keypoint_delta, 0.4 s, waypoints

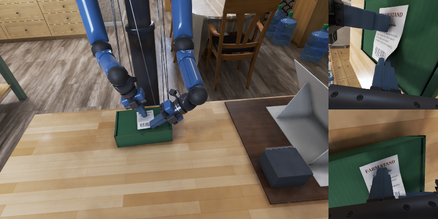R -117 614 649, 34 94 4, 94 -34 10, 0. L -74 609 579, -81 58 -9, 57 82 6, 0. Base. Camera 705, -3 67 74, 100 4 0

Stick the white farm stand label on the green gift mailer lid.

R499504500495502500504499501 L501501501507509497494489495 B500500500
